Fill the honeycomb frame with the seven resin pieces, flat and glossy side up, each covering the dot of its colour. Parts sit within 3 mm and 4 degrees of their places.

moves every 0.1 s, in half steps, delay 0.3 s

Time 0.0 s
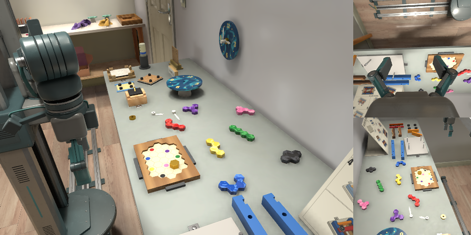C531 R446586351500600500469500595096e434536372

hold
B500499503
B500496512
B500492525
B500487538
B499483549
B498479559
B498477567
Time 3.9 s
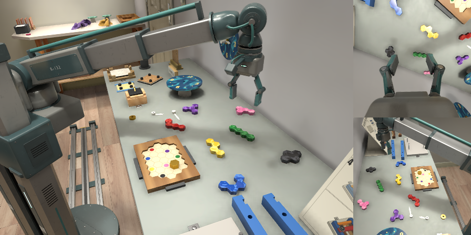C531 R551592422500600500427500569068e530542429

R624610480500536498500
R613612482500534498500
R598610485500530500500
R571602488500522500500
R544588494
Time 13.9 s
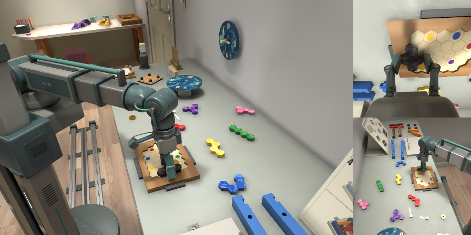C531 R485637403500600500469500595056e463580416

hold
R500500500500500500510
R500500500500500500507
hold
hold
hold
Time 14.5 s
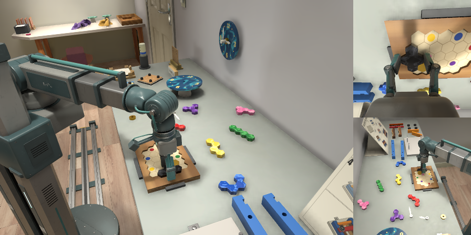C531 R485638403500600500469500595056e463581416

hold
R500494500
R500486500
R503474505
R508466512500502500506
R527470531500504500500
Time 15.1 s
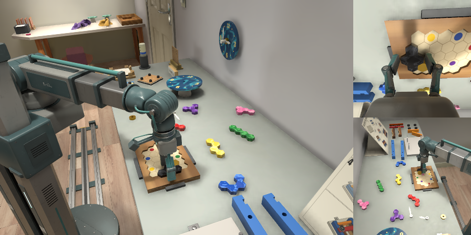C531 R485637403500600500469500595063e463580416

R545480555500508500500
R566492583500512500500
R581498604500514500500
R591500616500516500500
R594500621500516500500
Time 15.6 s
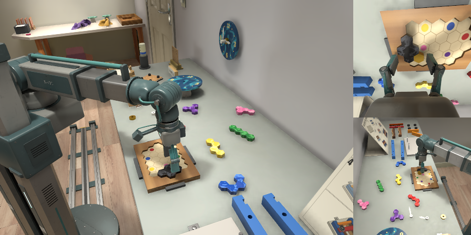C531 R490633410500600500472500596069e468576422

R596500623500516500500
R597500625502516500500
R597500625502516500500
R597500625502516500500
R597500625500516498500
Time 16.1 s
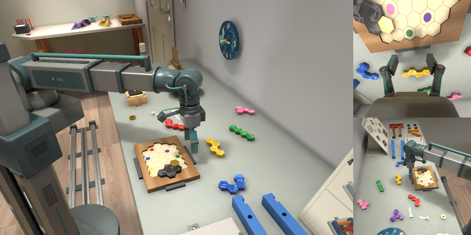C531 R508633433500600499483501598069e485576441

R597500625500516498500
R598500623500516498500
R598500623502516500500
R598500623502516500500
R597500625502516500500
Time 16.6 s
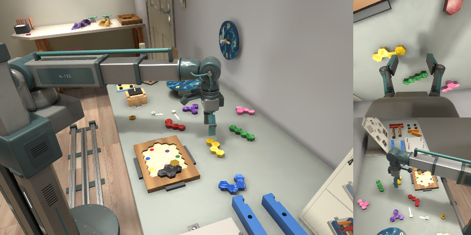C531 R527633457500600499493501600069e502576461

R597500625500516498500
R597500625500516498500
R596500623500516498500
R591500616500516500500
R576504597500514500500
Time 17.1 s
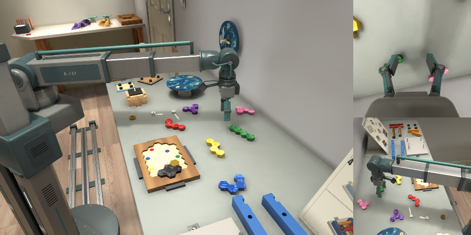C531 R544633478500600500503500600069e518576477

R559506576
R536508547502506500500
R520508526
hold
R503504505
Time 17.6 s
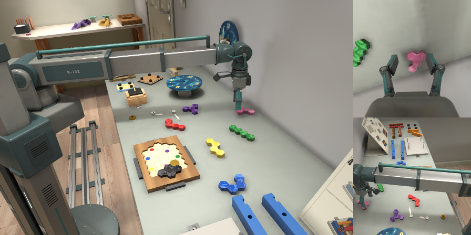C531 R560633498500600499512501599069e534577495

hold
hold
hold
R500512498
R500524498
R500532498
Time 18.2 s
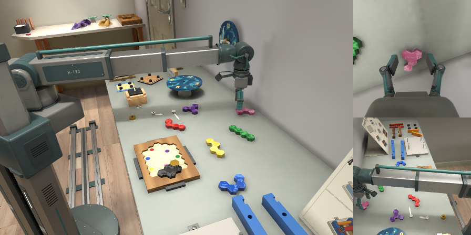C531 R561634500500600500513500599069e537578498

R500534500
R500528500
R500520500
hold
hold
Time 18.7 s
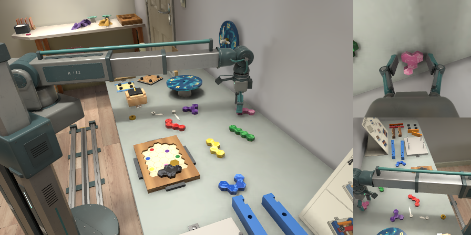C531 R561639500500600500513500599069e537582498

hold
R500500500500500500460
R500500500500500500460
R500500500500500500460
R500500500500500500460
R500500500500500500460
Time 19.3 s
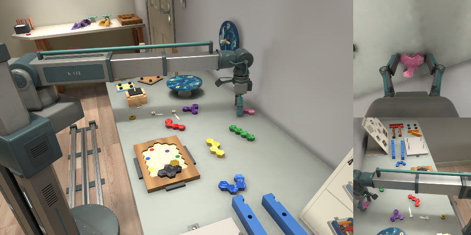C531 R561641500500600500513500599069e537583498

R500500500500500500490
R500500500500500500490
R500500500500500500490
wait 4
R500492500
R500484500
R496464497500502500500
R490448490500506500500
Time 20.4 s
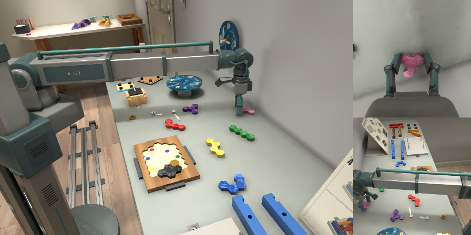C531 R561641500500600500513500599056e537583498

R472446473500518500500
R452456451500530500500
R428472426500544500500
R409484408500554500500
R397494396500562500500
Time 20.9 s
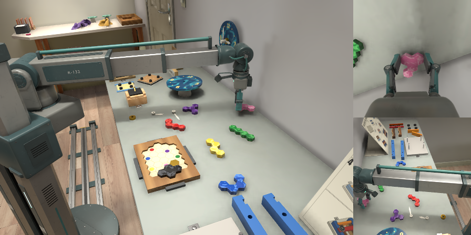C531 R559633498500600500518500598056e533576495

R394498391498566500500
R392500389498568500500
R390500387498568500500
R390500389500566500500
R390500389500566500500
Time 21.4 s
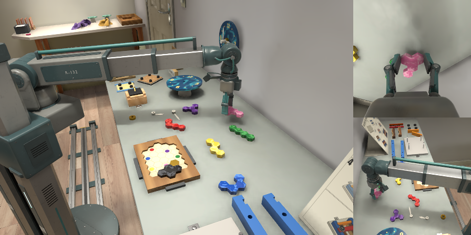C531 R542630480500600500553500585056e514574478

R390500389500566502500
R390500389500568502500
R390500387500568502500
R390500389500568500500
R390500389498566500500
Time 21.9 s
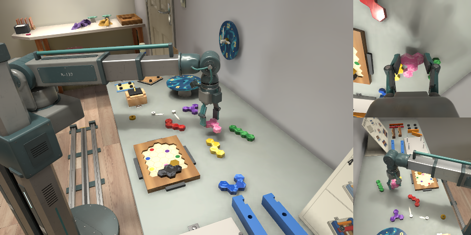C531 R520630458500600500585500553056e493575460

R392500389498566500500
R394500391498566502500
R399500396500562502500
R414506413500552502500
R433512433500540500500
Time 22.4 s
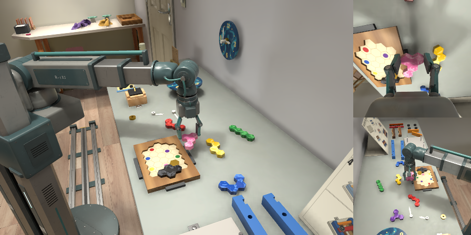C531 R501631438501600500599499515056e477575446

R459514458498526500500
R478514476
hold
hold
hold
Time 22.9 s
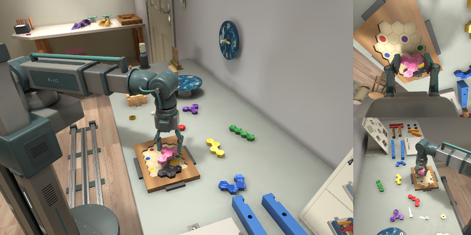C531 R485632422500600500598500481056e462576432

hold
hold
R500504500
R500508500
R500512500
R500514500
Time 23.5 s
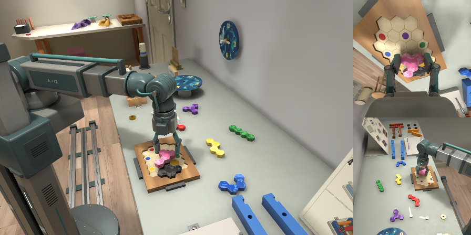C531 R484633421500600500598500479056e462577432

R500514500
R500512500500502500500
R500512500
R500512500
R500514500
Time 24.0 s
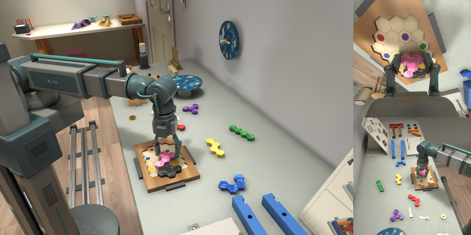C531 R484636421500600500598500479056e462579432

R500514500
hold
hold
hold
R500502500500500500510
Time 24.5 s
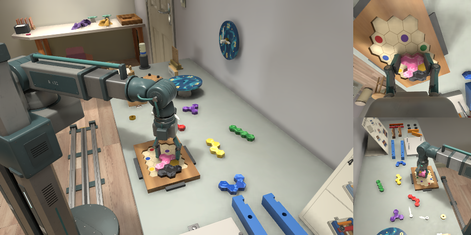C531 R484638421500600500598500478056e462581432

R500502500500500500507
hold
hold
hold
hold
R500494500
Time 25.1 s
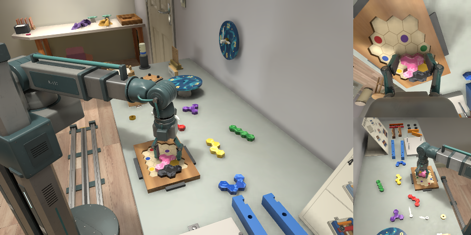C531 R484638421500600500598500478063e462581432

R500488500
R504476501
R510468502500504500506
R528470505500512500500
R552478507500524500500
R583488513500538500500
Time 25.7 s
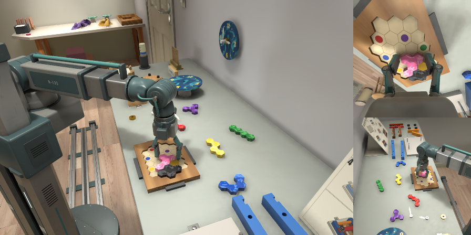C531 R485636421500600500598500478063e462579432

R611494518502550500500
R628498521502558500500
R637500521500562500500
R635500520500560500500
R627502519500558500500
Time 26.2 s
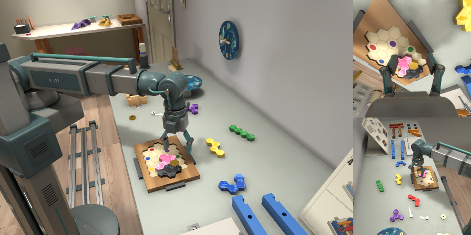C531 R495633423500600500593500462069e472576433

R605504517500548500500
R579508512500536498500
R547510509500522498500
R524508504
hold
